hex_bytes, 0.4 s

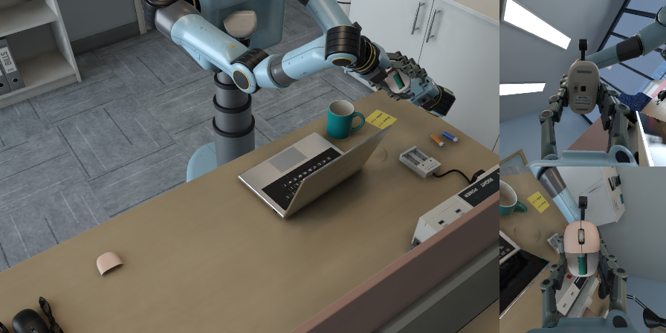R 334 682 987, 68 63 38, 69 -72 -4, 53. L 342 689 1004, -68 -63 -38, -69 72 5, 56. Camera 1022, -2 70 71, 100 2 0

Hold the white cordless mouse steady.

80080080080080080087C7FD7FF806800800800935
